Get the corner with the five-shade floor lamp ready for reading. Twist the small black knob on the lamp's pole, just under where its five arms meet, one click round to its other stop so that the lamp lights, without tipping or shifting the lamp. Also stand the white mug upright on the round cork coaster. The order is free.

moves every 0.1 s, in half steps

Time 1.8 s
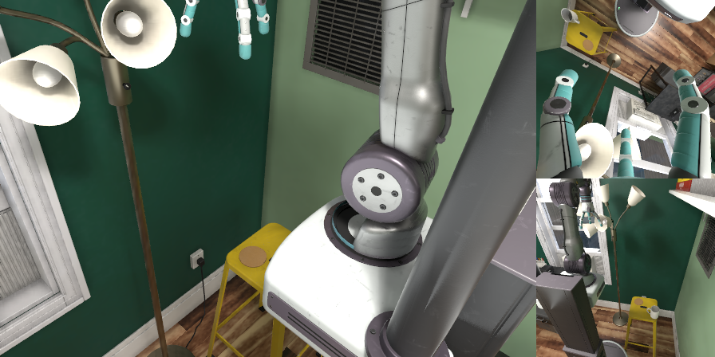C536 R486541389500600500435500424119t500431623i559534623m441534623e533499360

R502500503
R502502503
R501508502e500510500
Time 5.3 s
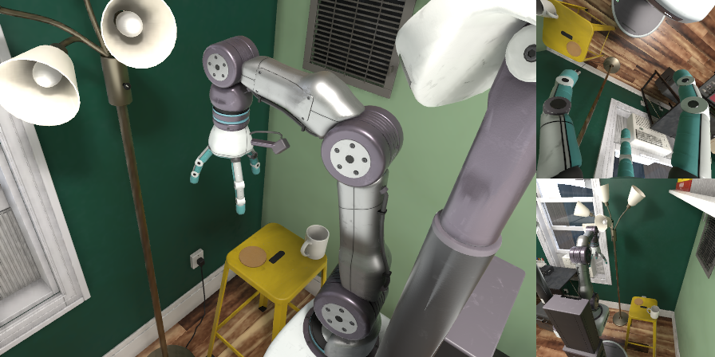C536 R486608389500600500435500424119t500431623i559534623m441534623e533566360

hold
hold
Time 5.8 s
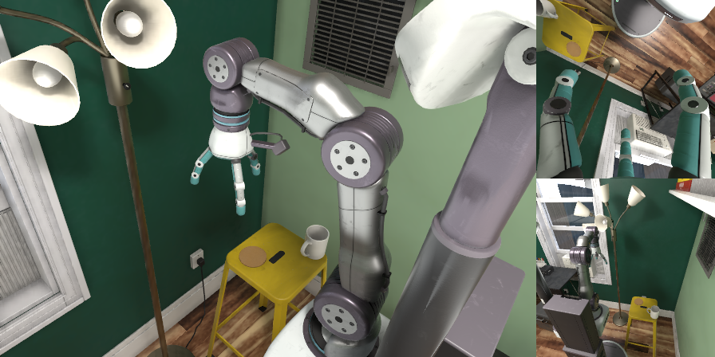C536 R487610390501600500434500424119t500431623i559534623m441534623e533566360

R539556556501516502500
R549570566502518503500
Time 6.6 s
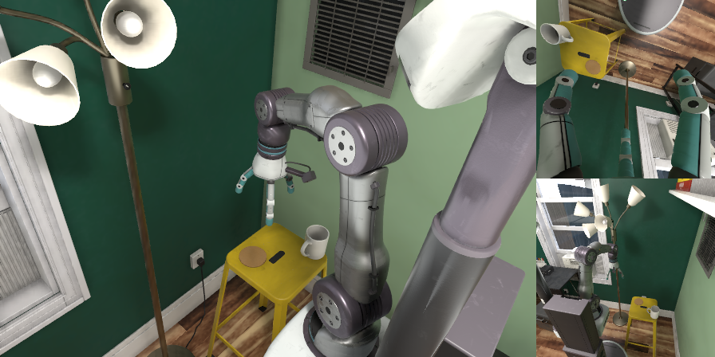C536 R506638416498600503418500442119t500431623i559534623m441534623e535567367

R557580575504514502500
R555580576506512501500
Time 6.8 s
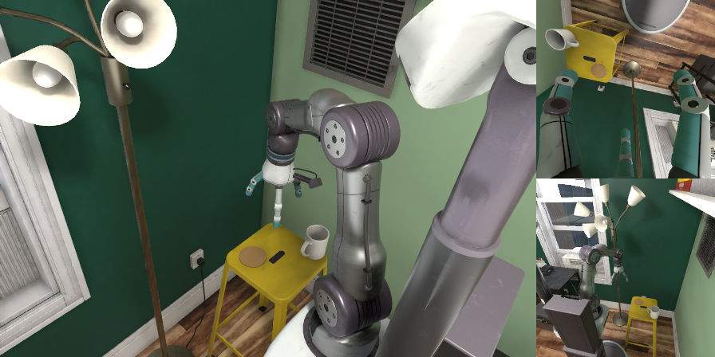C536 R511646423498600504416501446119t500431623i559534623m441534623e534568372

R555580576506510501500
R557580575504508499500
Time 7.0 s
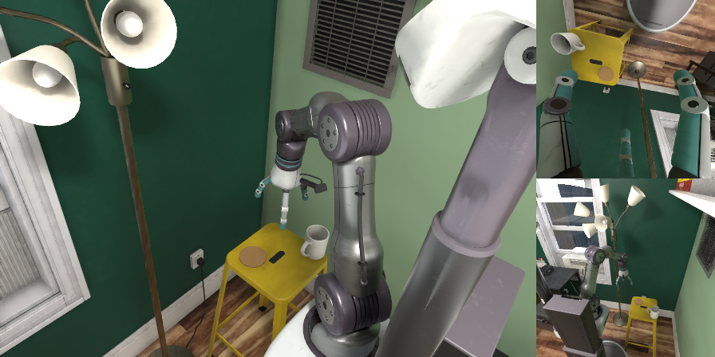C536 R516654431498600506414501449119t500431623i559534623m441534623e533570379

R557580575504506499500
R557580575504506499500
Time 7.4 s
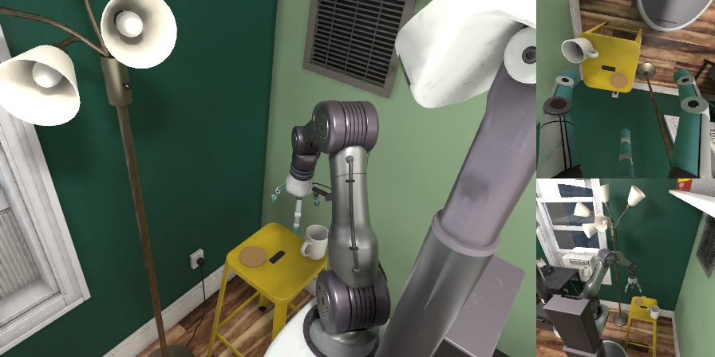C536 R526670445499600508412503453119t500431623i559534623m441534623e535579395

R556580573506500498500
R556580573506500498500
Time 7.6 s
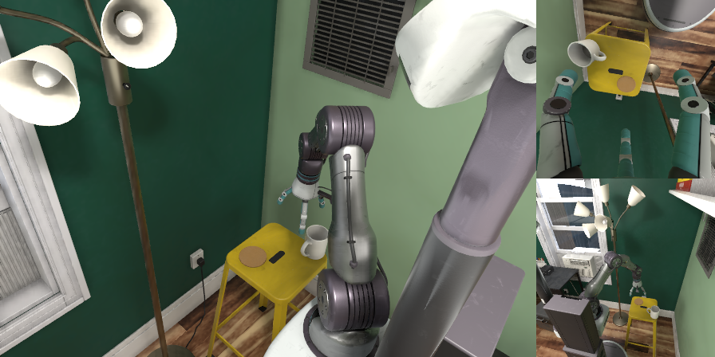C536 R532678452499600509412503453119t500431623i559534623m441534623e537585403

R556578573506500498500
R556578573506498498500
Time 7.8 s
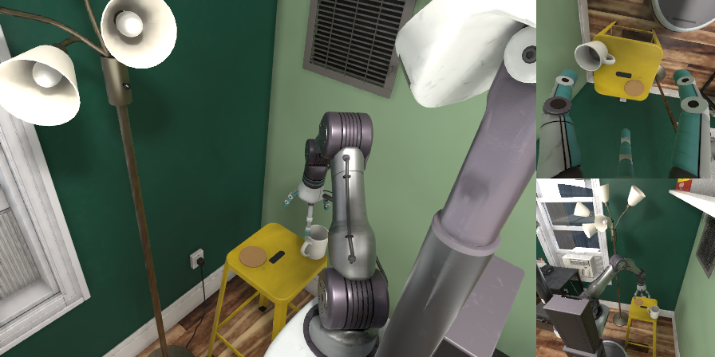C536 R537686460500599511412505453119t500431623i559534623m441534623e540591410

R556580573506496498500
R553580573506496498500
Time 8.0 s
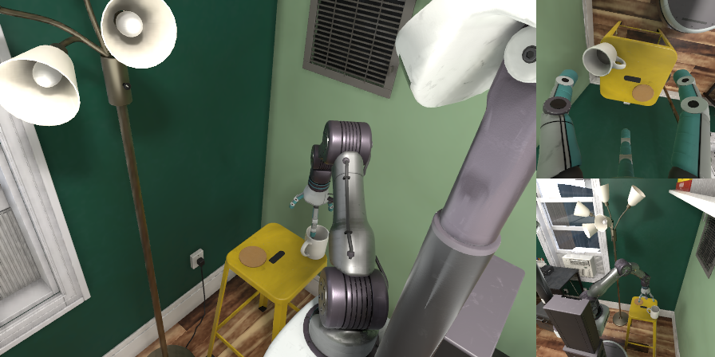C536 R542693467500599512412506452119t500431623i559534623m441534623e543600416

R551576569505496497500
R548570564505496497500
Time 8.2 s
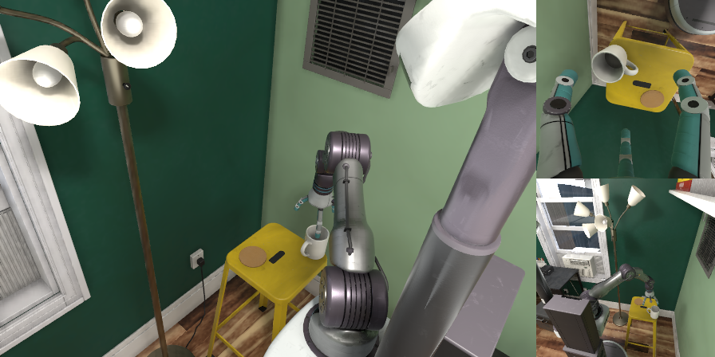C536 R547701474501599513413507451119t500431623i559534623m441534623e545609421

R539558551503496498500
R527542537503496498500
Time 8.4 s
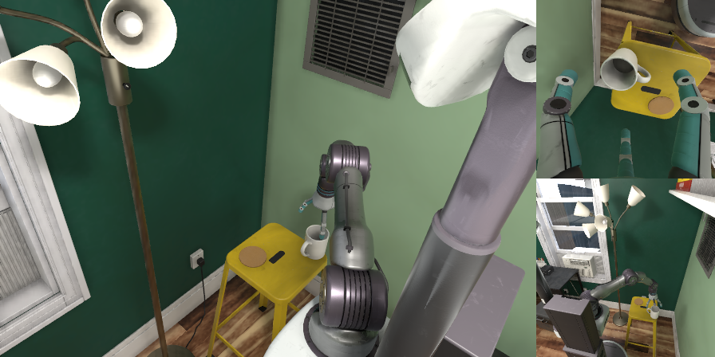C536 R551707479501599514414508450119t500431623i559534623m441534623e548618424

R516522521
R508508509
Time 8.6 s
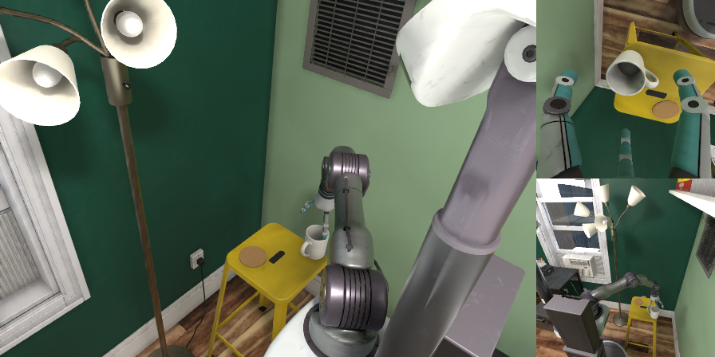C536 R553710482501599514414508449119t500431623i559534623m441534623e549623425

R501502502
R500500500
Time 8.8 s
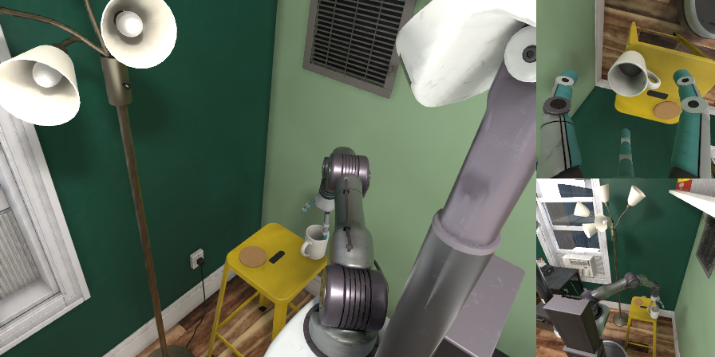C536 R554710482501599515414509449119t500431623i559534623m441534623e549623426

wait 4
R499498498
hold
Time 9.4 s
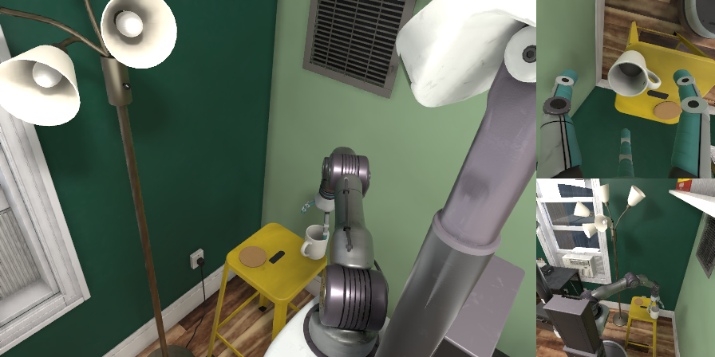C536 R554710482501599515414509449119t500431623i559534623m441534623e549623426

hold
hold
R497520502t500511500i491495500m509495500
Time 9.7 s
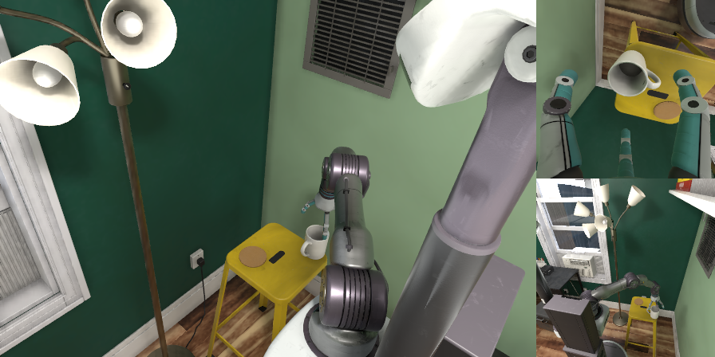C536 R554710482501599515414509449119t500432623i559534623m441534623e549623425

R494544506t500510503i488493504m512493504
R494570509500498500500t500502500i497498500m503498500
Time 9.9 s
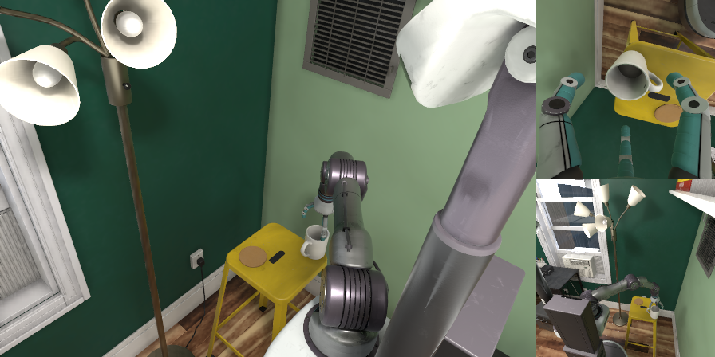C536 R553714483501599515414509449109t500439624i553531624m447530624e549627426

R497582509t500501499i498499499m502499499
R499584506t500499498i501501498m499501498
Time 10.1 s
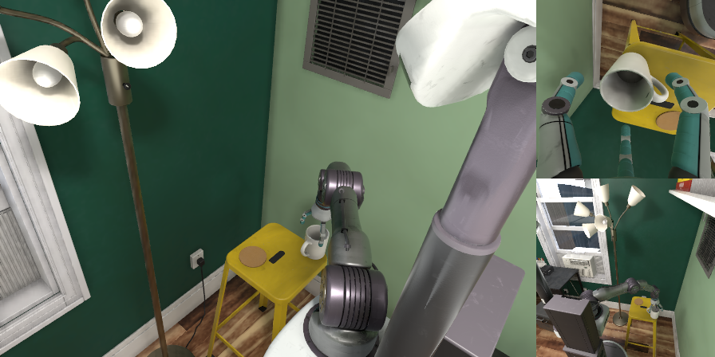C536 R553725484501599514415509448107t500439624i551530624m449530624e548636427

R501574504t500502499i499500499m501500499
R499554503t500503500
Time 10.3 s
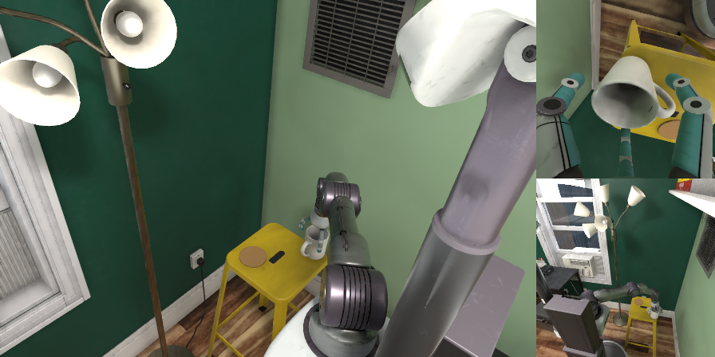C536 R553732485501599514415509448106t500440623i551530624m449530624e548644427

R500536500t500517502i479488501m521488501
R500516500t500502500i499499500m501499500
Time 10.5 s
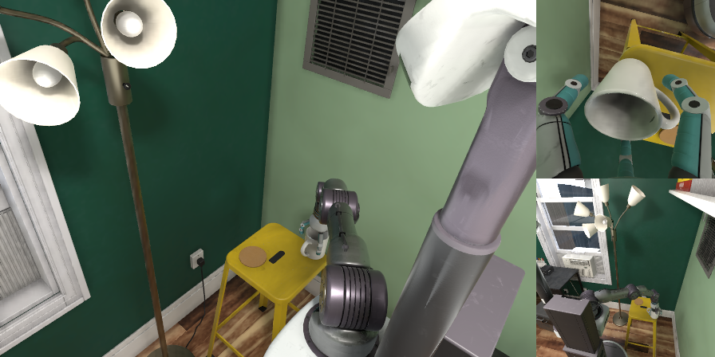C536 R553735485501599515415509448089t500447625i544525625m456525625e548650427

Rt500511501i486492501m514492501
Rt500493498i509505498m491505498
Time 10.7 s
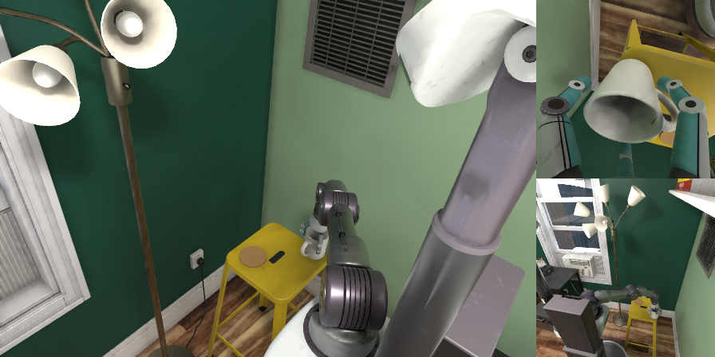C536 R553735485501599515415509448085t500449624i542524625m458524625e548651426

Rt500495499
hold
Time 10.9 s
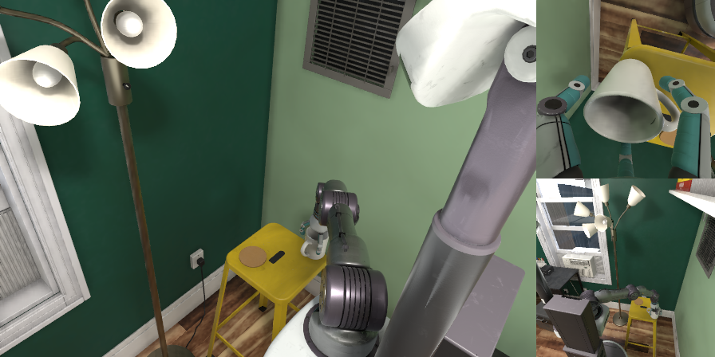C536 R553735485501599515415509448096t500444623i547527624m453527624e548651426

hold
R499500498t500512500i493496500m507496500
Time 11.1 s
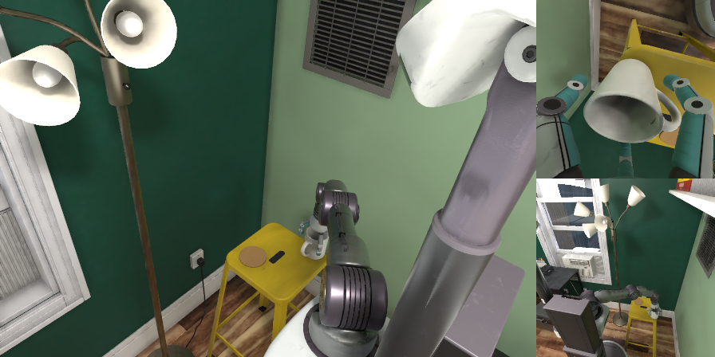C536 R553735485501599515415509448101t500443623i549528623m451528623e548651426

Rt500517500i490494500m510494500
Rt500514500i490494500m510494500
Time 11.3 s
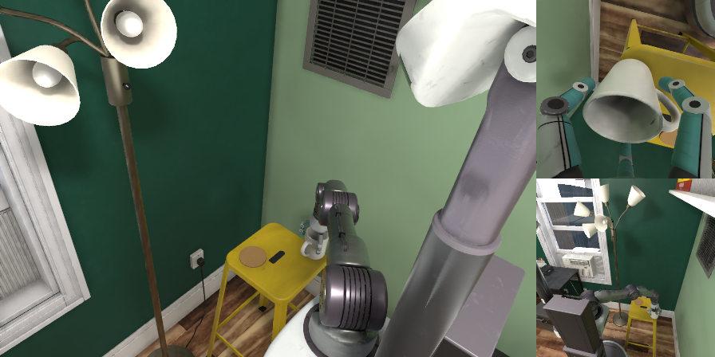C536 R553735485501599515415509448082t500455624i542524623m458524623e548651426

Ri490494500m510494500
Rt500491500i496498500m504498500
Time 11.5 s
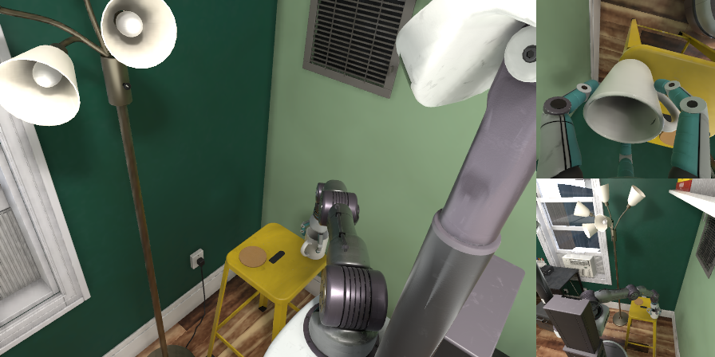C536 R553735485501599515415509448076t500457624i539522623m461523623e548651426

Ri499499500m501499500
Rt500501500i488493499m512493499
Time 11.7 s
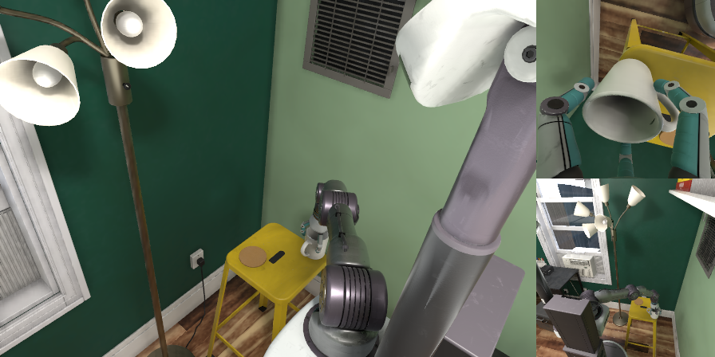C536 R553735485501599515415509448080t500449624i539522623m461523623e548651426

Rt500515499i477487495m523487495
Rt500522498i472484492m529483492
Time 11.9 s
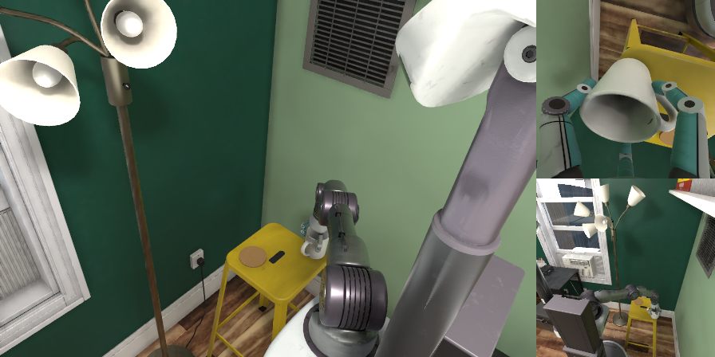C536 R553735485501599515415509448072t500454624i536521623m464521623e548651426

hold
Ri474485492
hold
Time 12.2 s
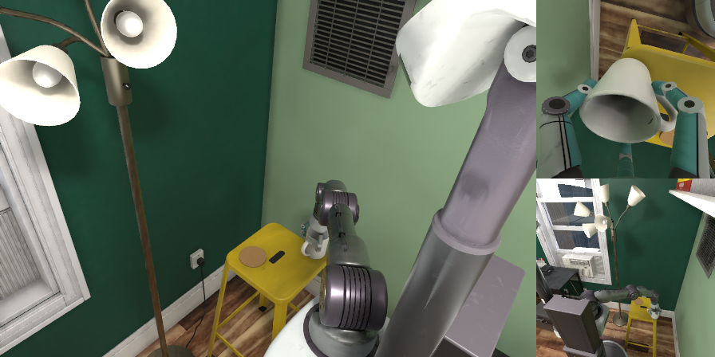C536 R553735485501599515415509448072t500455624i535520623m464521623e548651426

hold
R496484498
R491470497500498500500
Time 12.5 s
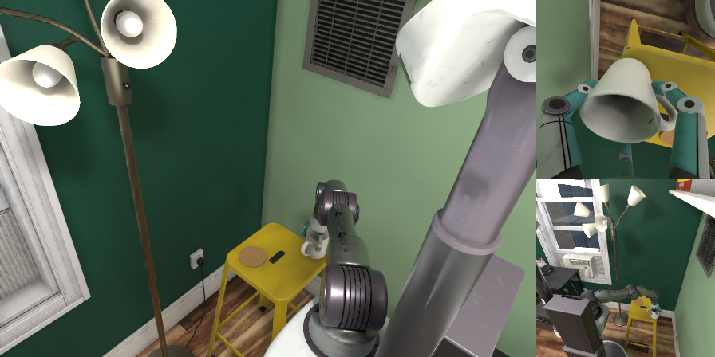C536 R552735485501599515415509448072t500455623i535520623m464521623e548650427

R471456495502494499500
R447452489500488500500
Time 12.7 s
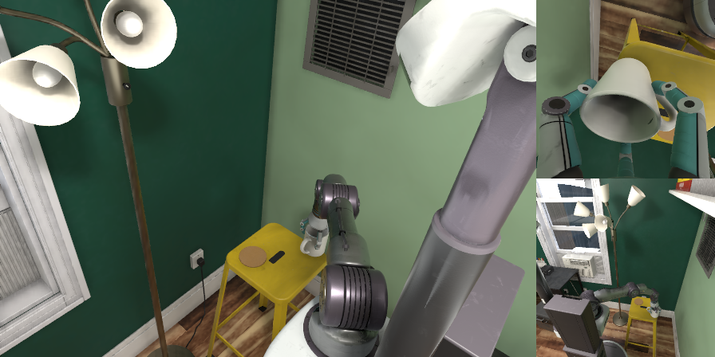C536 R550731484501599515416509447072t500455623i535520623m464521623e547644427

R426458487500484500500
R412470484498480501500
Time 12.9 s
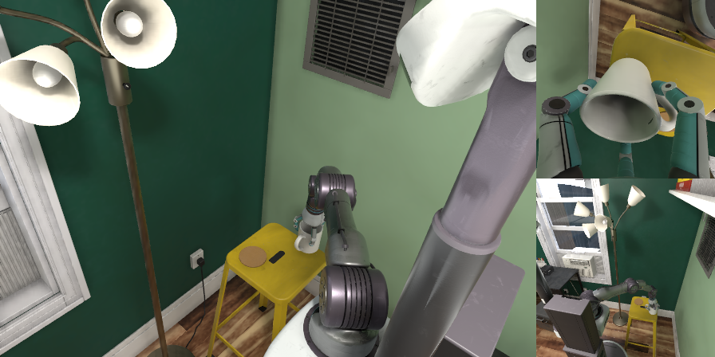C536 R544727483500599515419509442072t500455623i535520623m464521623e543637427

R407484483498480501500
R404492482497478499500
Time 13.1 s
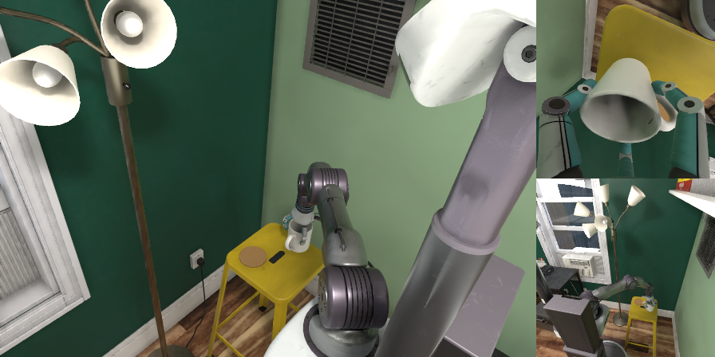C536 R534725482499599515423509437072t500455623i535520623m464521623e538634427

R404498482498478501500
R404498482500478500500
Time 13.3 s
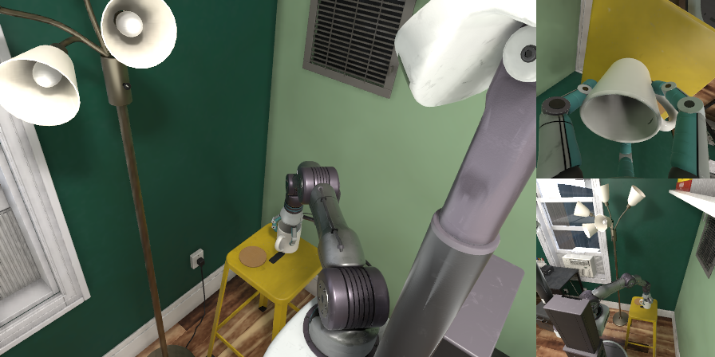C536 R525725480498599514428508431072t500455623i535520623m464521623e533634427

R406502481500480500500
R407504483498480501500
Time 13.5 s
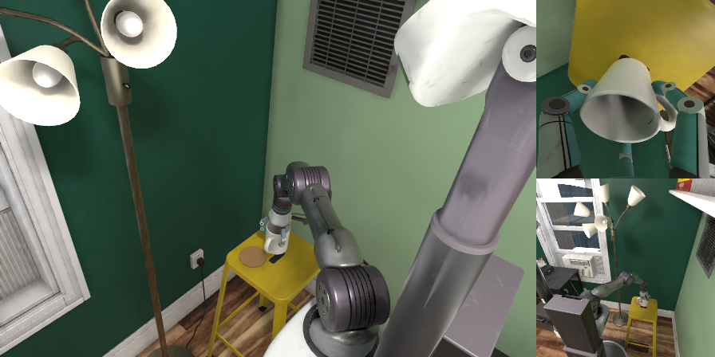C536 R516725478497599513433508426072t500455623i535520623m464521623e527634426

R415508484497480499500
R428512485500482500500
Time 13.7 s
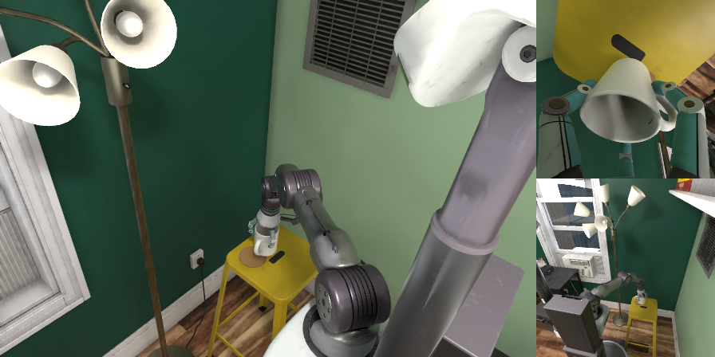C536 R507726477497599512439508421072t500455623i535520623m464521623e522636425

R449514488500488500500
R470512491
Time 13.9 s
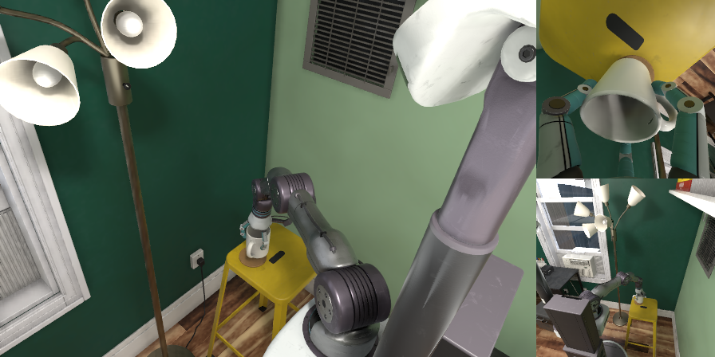C536 R501728476496599512442508419072t500455623i535520623m464521623e519639424

R488508496500498500500i474486492m527486492
Ri474486492m527486492
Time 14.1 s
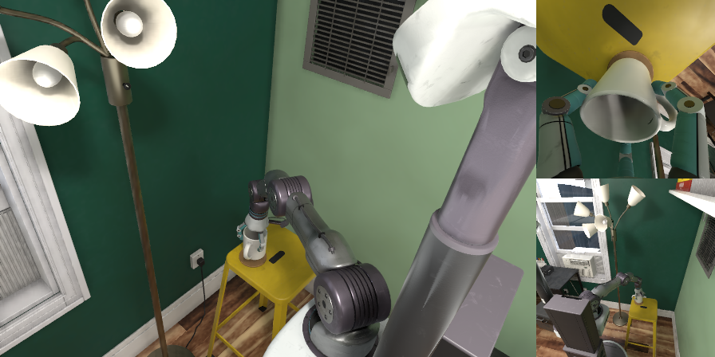C536 R500729475496599512443507418072t500455623i535520623m464521623e518640423

R500498500i474486492m527486492
Ri474486492m527486492
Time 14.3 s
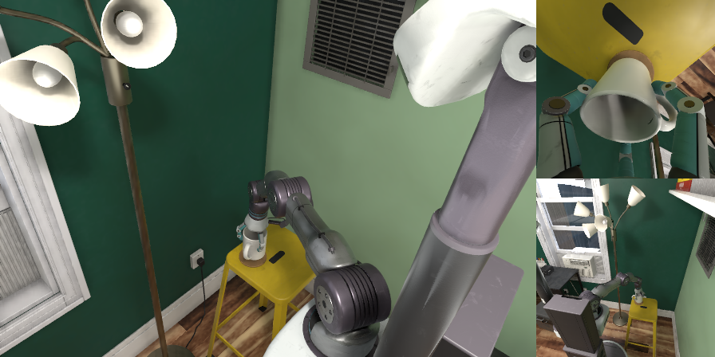C536 R499730475496599512443508418072t500455623i535520623m464521623e518641423

Ri473487492m527486492
Ri473487492m527486492
Ri473487492m527486492
Ri473487492m527486492
Ri473487492m527486492
Ri473487492m527486492
Ri473487492m527486492
Ri473487492m527486492
Ri473487492m527486492
Ri473487492m527486492
Ri473487492m527486492
R502502496i473487492m527487492
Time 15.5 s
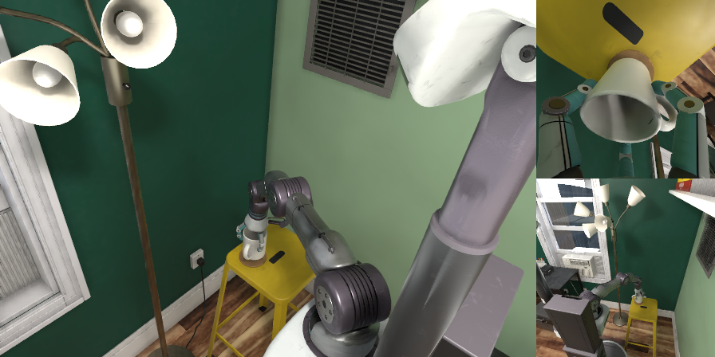C536 R499730475496599512443508418072t500455623i535520623m464521623e518641423

R502512496i473487492m527487492
R501518497503500501500i473487492m527487492
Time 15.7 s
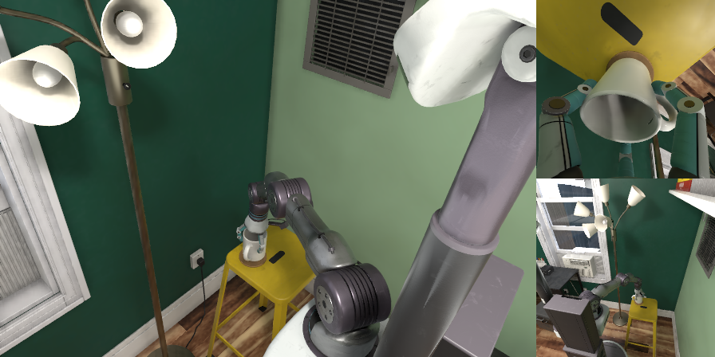C536 R500731475496599512443508418072t500455623i535520623m464521623e518642423

R501516497i473487492m527487492
R501510497i473487492m527487492
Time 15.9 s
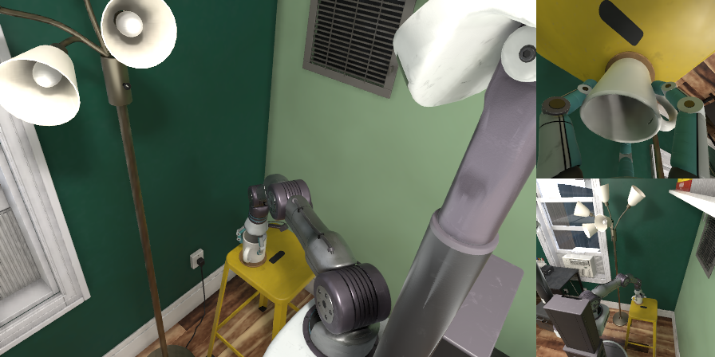C536 R500733475495599513443508418072t500455623i535520623m464521623e518643423

Ri473487492m527487492
Ri473488492m527487492
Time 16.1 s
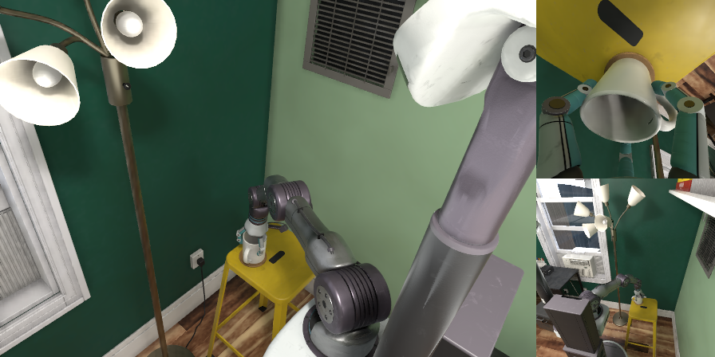C536 R500734475495599513443508418072t500455623i535520623m464521623e518644423

Ri473488492m527487492
Ri473488492m527487492
R500498500t500512499i479491495m521490495
Rt500504500i493497499m507496499
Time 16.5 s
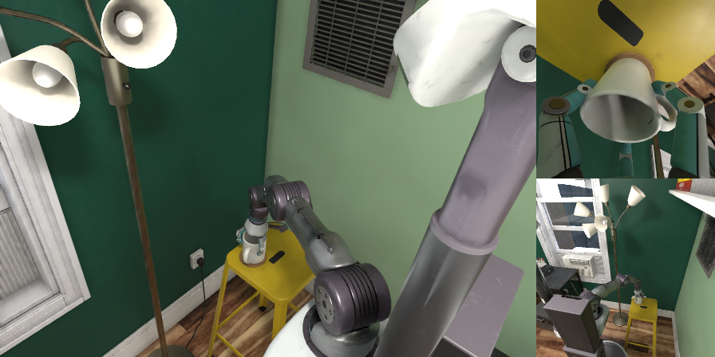C536 R499734475495599513443508418072t500455623i536521623m464521623e518644423

Rt500499500i501501500m499501500
Rt500497500i503502500m497502500
Rt500495500i504502500m496502500
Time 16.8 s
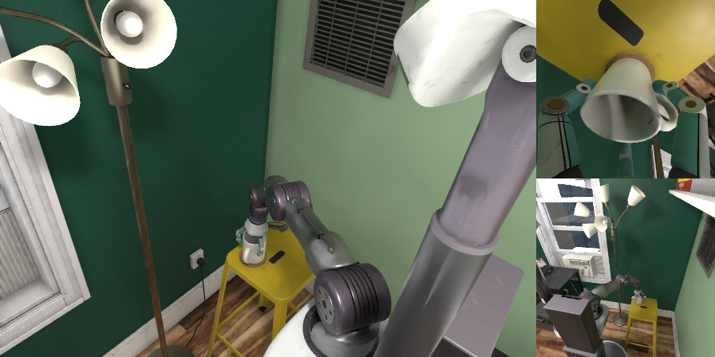C536 R499734475495599513443508418076t500453623i538522623m462522623e518644423

Rt500487500i513508500m487507500
Ri511507500m489506500
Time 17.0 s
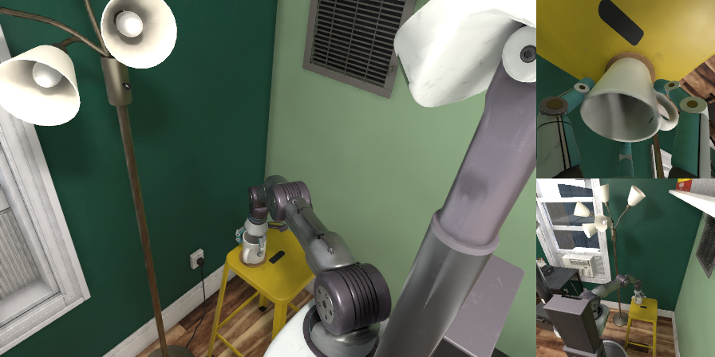C536 R499734475495599513443508418084t500449624i541524623m459524623e518644423

Rt500495500i508505500
Rm498501500
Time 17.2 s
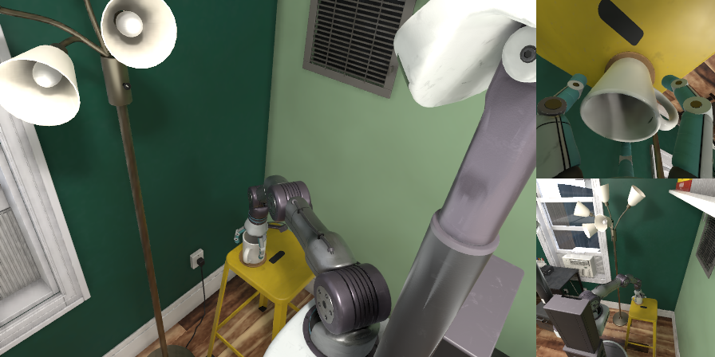C536 R499734475495599513443508418100t500441624i548528623m452528623e518644423

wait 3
R502498499
R502488496
